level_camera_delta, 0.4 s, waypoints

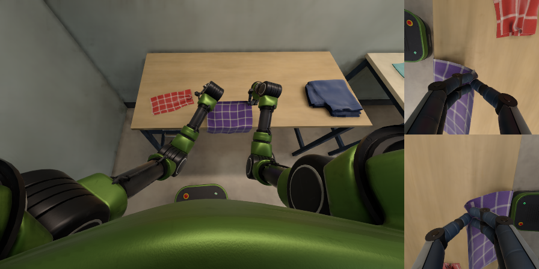R 293 714 554, -1 99 15, 11 15 -98, 0, tips 0 -8 146, 12 5 147, -12 5 147. L 44 715 546, -1 99 15, -5 -15 99, 0, tips 0 7 145, 12 -6 146, -12 -6 146. Base. Camera 1661, 0 91 42, 100 0 0

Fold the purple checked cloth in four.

R499506568505500500500t500513494i500491496m500489495 L498505569505499500501t500489495i500508497m500509496 B500500500
